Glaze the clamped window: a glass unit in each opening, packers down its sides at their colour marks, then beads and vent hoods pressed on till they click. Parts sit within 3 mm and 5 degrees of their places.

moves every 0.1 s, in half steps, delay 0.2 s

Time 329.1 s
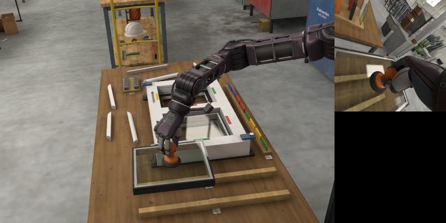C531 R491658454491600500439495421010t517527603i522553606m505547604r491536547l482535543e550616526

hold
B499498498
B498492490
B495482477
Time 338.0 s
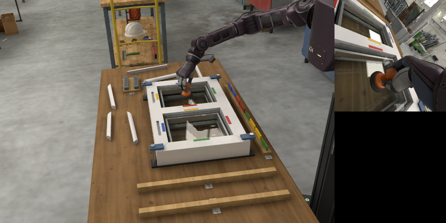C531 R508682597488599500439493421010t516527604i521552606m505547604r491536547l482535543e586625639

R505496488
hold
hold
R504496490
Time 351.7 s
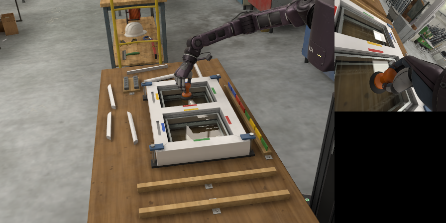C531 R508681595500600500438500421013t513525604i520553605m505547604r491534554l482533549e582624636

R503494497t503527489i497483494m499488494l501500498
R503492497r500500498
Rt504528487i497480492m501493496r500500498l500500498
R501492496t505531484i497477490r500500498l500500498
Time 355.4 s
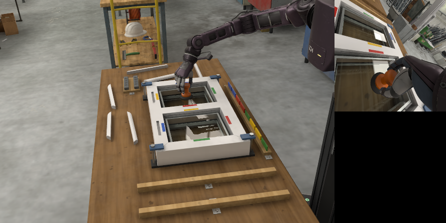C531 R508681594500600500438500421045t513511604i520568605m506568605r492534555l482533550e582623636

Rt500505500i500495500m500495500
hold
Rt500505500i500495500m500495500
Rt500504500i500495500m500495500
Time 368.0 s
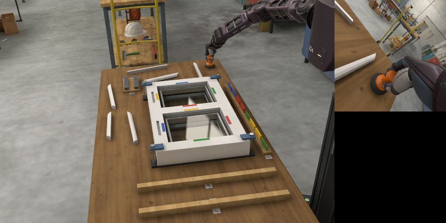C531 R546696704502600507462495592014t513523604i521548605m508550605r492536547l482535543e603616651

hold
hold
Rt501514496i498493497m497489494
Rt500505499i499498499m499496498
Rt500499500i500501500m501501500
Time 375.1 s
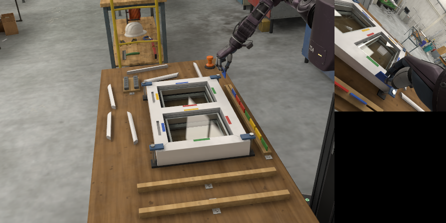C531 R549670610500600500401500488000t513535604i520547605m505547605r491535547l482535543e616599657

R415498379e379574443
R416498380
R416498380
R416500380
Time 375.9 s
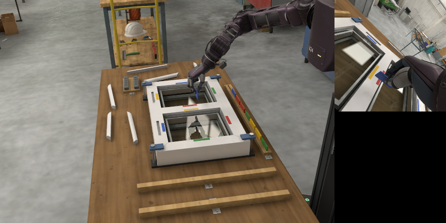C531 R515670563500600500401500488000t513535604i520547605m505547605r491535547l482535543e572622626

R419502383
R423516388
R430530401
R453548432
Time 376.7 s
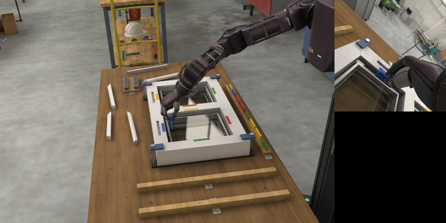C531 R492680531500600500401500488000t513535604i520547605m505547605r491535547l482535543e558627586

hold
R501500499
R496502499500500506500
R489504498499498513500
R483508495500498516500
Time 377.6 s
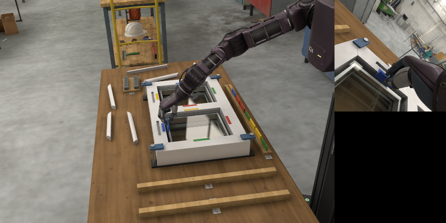C531 R488682531491600499401491487000t513535604i520547605m505547605r491535547l482535543e559629585

R501510499
R500508497500500497500
R500504497501500493500
R499500499502500489500t503516493r500501500
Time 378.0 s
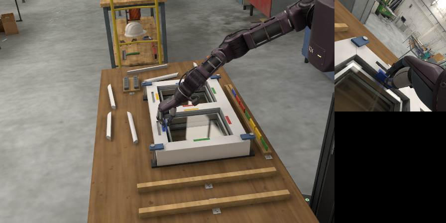C531 R487685531489599499401489487000t513535604i520547605m505547605r491535547l482535543e559630584

R497500497502500489500
R499500499500500497500
R501500499499500513500e502502513
R503500500497500527500
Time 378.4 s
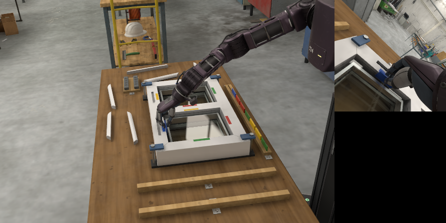C531 R486685530496600500401496487000t513535604i520546605m505546605r491536547l482535543e559629581

R503500500496500534500
R503500500496500529500
R501500499497500516500
hold
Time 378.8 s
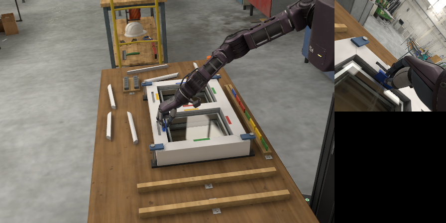C531 R487685531477597498404477487000t513535604i520546605m505546605r491536547l482535543e561632586

hold
R494498498499500513500t502515494m499493497
R489496498497500524500t502510496i499495498m499495497
R487496497497500521500t501504499i500499500m500499500
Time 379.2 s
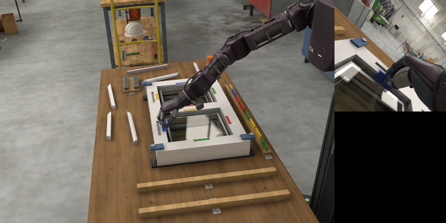C531 R487685531475597497404475487000t513535604i520546605m505546605r491536547l482535543e561633587

R484500497t500501499i500502500m501502500
R484504497t500501499i500505501m501505501
R484506497t500506499i500503501m500503501
R487506497t501506498i500503500m500503500
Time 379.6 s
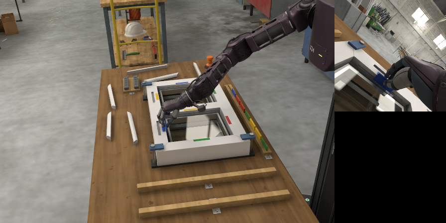C531 R485684530465594496407465487007t513526606i519546604m505546604r491536547l482535543e562635587

R489504498t501503498i500506500m500506500r500500501l500500501
R489504498t501500497i501510500m500510500r500498503l500499503
R489504498t501504497i501505500m500505500r500497503
R493504499t501499498i500508501m500508501r500500504l501499504
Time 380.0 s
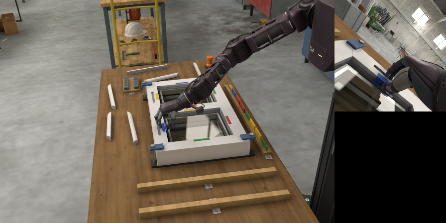C531 R484685530465594496407465487020t512519606i519552605m506552605r491536548l482535543e562635585

R499504499i500506500r500500503l500500503
Ri500505500m500505500r500500502
Rr500500502l500500501
Rt500502500l500500501
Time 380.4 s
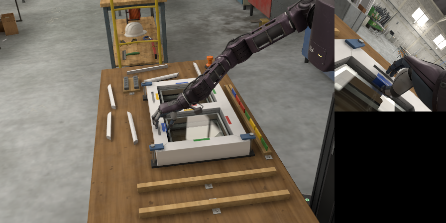C531 R483686530465593495407464487033t513515603i520561605m506561606r491534552l482534548e562636585

Rr500500502
hold
R499500499t500503501l501500501
R500498500r500500501
R501498499
R503498500l500499500
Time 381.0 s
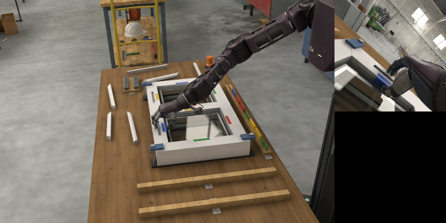C531 R483686530465594495407465487034t513516604i520562605m506562605r492534555l482534550e562636585

R504498498t500503500
R506498500l500499500
R507498498t500503500
R508498499
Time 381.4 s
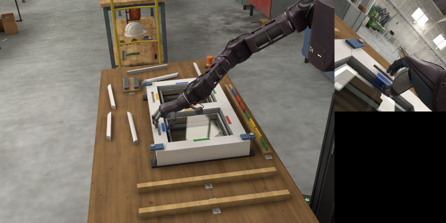C531 R483686530465593496407464487033t513517604i520562605m506562605r492534555l482533550e563636586

R510488498500500497500
R508472499502500489500t500499500
R503456500504500474500t500498500e476454503
R499452499506500460500e467436486
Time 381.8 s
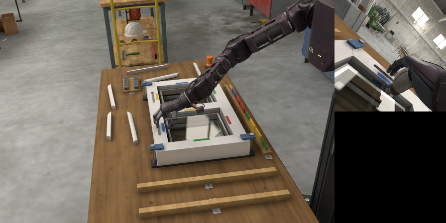C531 R485684530467594496406467487031t513519604i520562605m506562605r492534555l482533550e562635587

R497456497506500454500
R498466496505500459500t500499500
R501476496503500473500
R503488497502500486500
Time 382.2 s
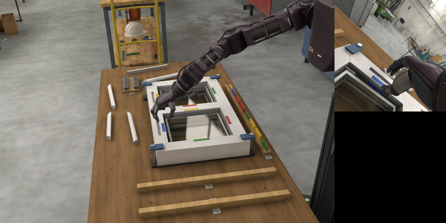C531 R485675530497600500401497487033t513517604i520562605m506562605r492534555l482533550e557624583

hold
R501498499500500500500
hold
B499500499
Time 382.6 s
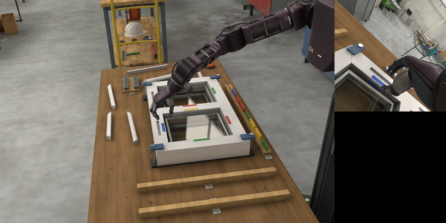C531 R485674530500600500401500487033t513517604i520562605m506562605r492534555l482533550e556622581

B491502490
B477507474
B462512456
B451516442
B446517437
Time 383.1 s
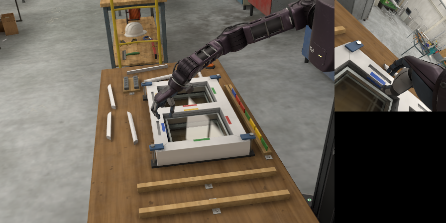C531 R489676537500600500400500491033t513517604i520562605m506562605r492534555l482533550e567622587

B447517439
B456513450
B471509466
B487504484
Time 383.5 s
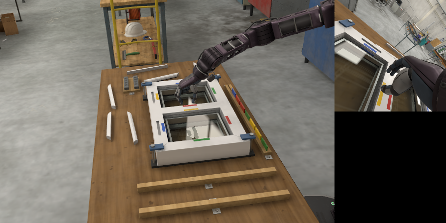C531 R514674560499600500400499508033t513517604i520562605m506562605r492534555l482533550e597622595

hold
hold
hold
hold
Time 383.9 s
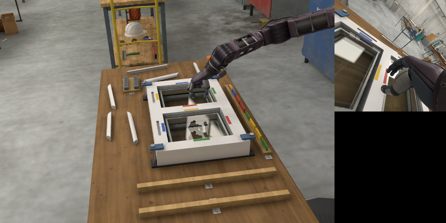C531 R519675565500600500401500513033t513517604i520562605m506562605r492534555l482533550e602622596

hold
hold
hold
hold
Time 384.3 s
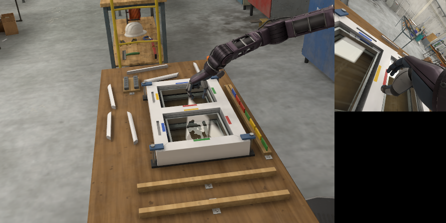C531 R520674565500600500401500513033t513517604i520562605m506562605r492534555l482533550e602622596

hold
hold
R530498508500496500500t500505500i500495500m500495500
R562498518500492500500
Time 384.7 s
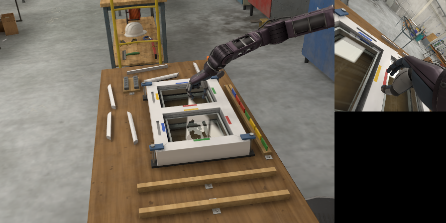C531 R520674565500600500401500513033t513517604i520562605m506562605r492534555l482533550e602622596

R597500532500486500500t500505500i500495500m500495500
R614500540500484500500t500501500i500499500m500499500
R627500543500482500500t500506498i500497499m500497499r500500499l501500499e575502615
R629500542500480497500t500502500i500499500m500499500r500499500l501500500
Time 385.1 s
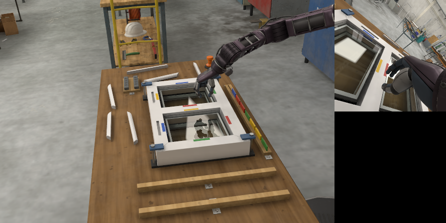C531 R535674570499600500400499505023t513522605i520557605m506557605r492534555l482533550e611625614

R628504539500480497500t500505499i500497500m500497500r500500499l500500499
R624514538500482497500t500504499m500498499r500500497l500500498
R598544531500486497500t500501500i500499500m500499500r500500501l500500501
R568572520500490497500t500497501i500501500m500501501
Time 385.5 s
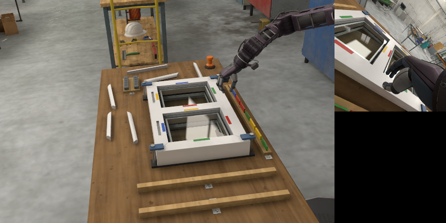C531 R560675579499600500400499492015t513527603i520554605m506554605r492534554l482533548e627624633

R535578509r500500502
R513562501
R501534499
hold
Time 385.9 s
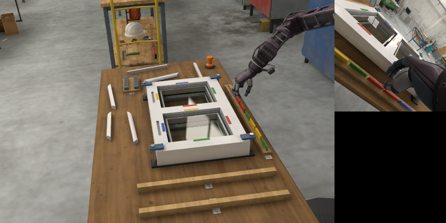C531 R569688582500600500401500488018t513524604i520555605m506555605r492534556l482533550e635630635

R501500499
hold
hold
R500516497
R501530496e500510494
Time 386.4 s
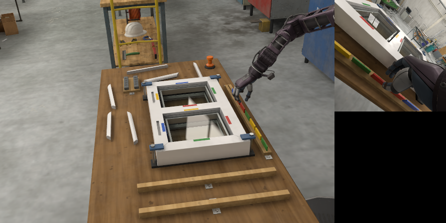C531 R569691582500600500401500488018t513524604i520555605m506555606r492534556l482533550e635630635

R503534497e501512493
R501526499501500501500e501508496
hold
hold
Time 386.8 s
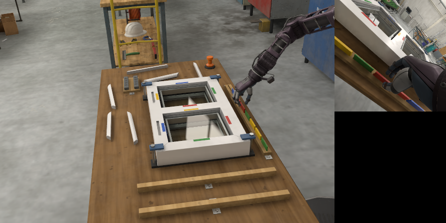C531 R569696582500600500401500488018t513524604i520555605m506555606r492534556l482533550e635632634

R501500499
Rt500505500i500496500m500494500
hold
Ri500496500m500494499
Rt500504500i500496500m500494499
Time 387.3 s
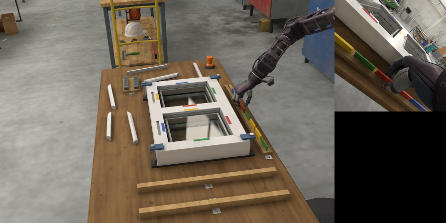C531 R569697582500600500401500488014t513526604i520553605m506552606r492534556l482533550e635633634

Rt500504500i500496500m500495500
Rt500504500i500495500m500497500
Rt500504500i500495500m500501500
Rt500499500i500495500
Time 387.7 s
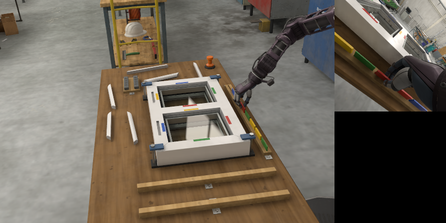C531 R569697582500600500401500488003t513531605i520547605m506547606r492534556l482533550e635633634

Rt500504498i499498499m499496498
Rt501512495i498495497m499492497r500500498l500500498
Rt502518493i497492496m499490496l501500498
Rr500500497l501500498
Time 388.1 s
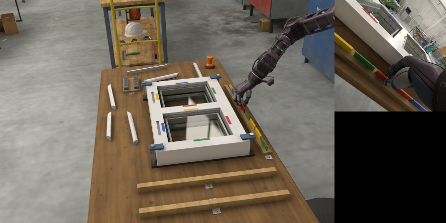C531 R569697582500600500401500488001t513532604i520546605m505546605r492534555l482533550e635633634

Rl501500498
Rr500500498
Rr500500498l500500498
Rr500500498l500500498
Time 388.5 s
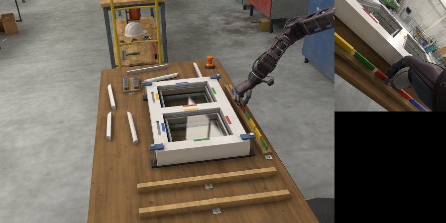C531 R569697582500600500401500487000t513533604i519546605m505546605r492533551l482533545e635633634

hold
Rm499491495r500500498l500501498
hold
hold
Rt502516494r500501498l500501499
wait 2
R503480500
R503460500
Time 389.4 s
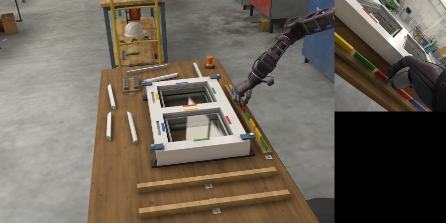C531 R569697582500600500401500487000t512533604i519546605m504546605r492534548l482534543e635633634

R501436499t501516493r500501499
R500420494
R492402485
R481396470
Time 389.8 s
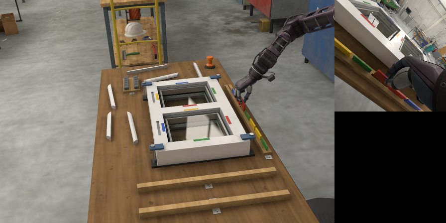C531 R569688582500600500401500488000t512533604i519546605m504546605r492535547l482534543e635628636

R461422439e439472470
R442456411
R428484394
R425494391
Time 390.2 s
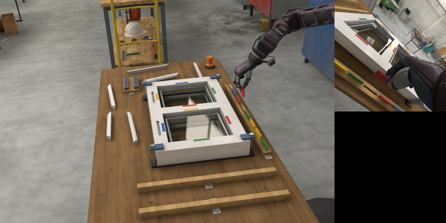C531 R562671572500600500401500488000t512533604i519546605m504546605r492535547l482534543e624623631

R427498392
R428502394
R435518402e448506395
R444538413e465510404
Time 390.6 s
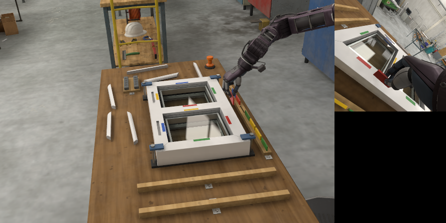C531 R549670553501600501401501487000t512533604i519546605m504546605r492535547l482534543e609625610

R464550444
R486550474
R497534495
hold
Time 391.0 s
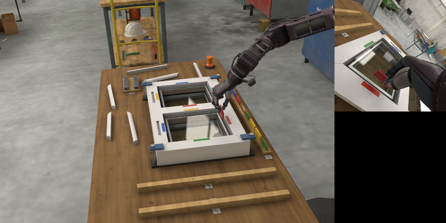C531 R539679538501600501401501488000t512533604i519546605m504546605r492535547l482534543e604628595

hold
hold
R511504499500496494500t500515494i499491496r499501500l500501500
R521506500501494487500
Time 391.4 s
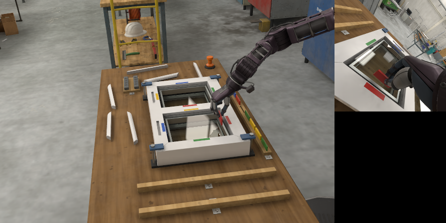C531 R539680538500600500401500488000t512533604i519546605m504546605r492535547l482534543e604629595

R526508501499492486500
R523510501499494489500
R516512500
R507512498
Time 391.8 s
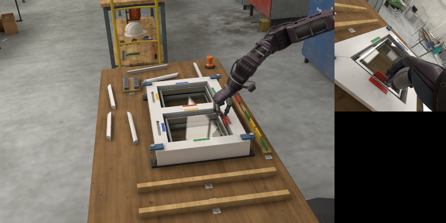C531 R544683539509600500402509483000t512533604i520546605m504546605r491536547l482535543e605629596

R503510497
R503510497
R504506498500498506500
R507504498499498510500
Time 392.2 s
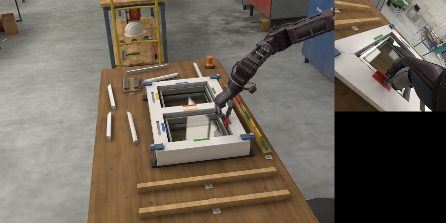C531 R544685539509600500402509483000t512533604i520546605m504545605r491536547l482535543e605630596

R507500498498500511500
R507502498498500509500
R501502499501500499500
R497502497503500487500
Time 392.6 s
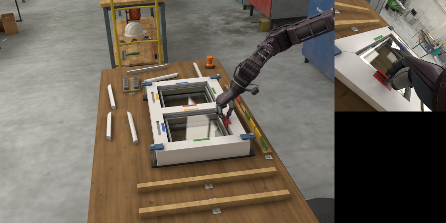C531 R545685539502600499402502482000t512533604i520546605m504546605r491536547l482535543e607632598

R494502498504500480500
R494502498502500480500
R494500498502500480500
R494500498503500481500
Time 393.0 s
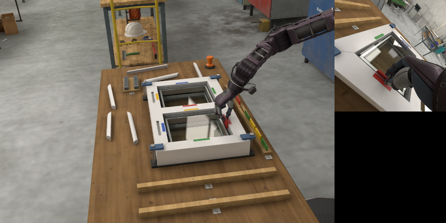C531 R544685539513599501402513483000t512533604i520546605m504545605r491536547l482535543e604630594

R494500498502500483500
R494500498502500486500
R497500497502500491500
hold
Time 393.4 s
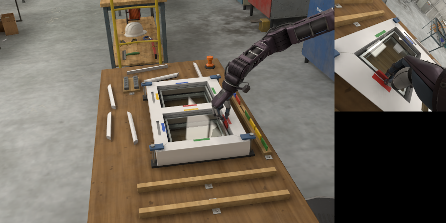C531 R543685539525597502405525483000t512533604i520546605m504545605r491536547l482535543e602628589

hold
R508498499t501515494i499493497m500493497
R514498499503500500500t500513495i499494498m501495498
R516498500506500490500t500511496i499495498
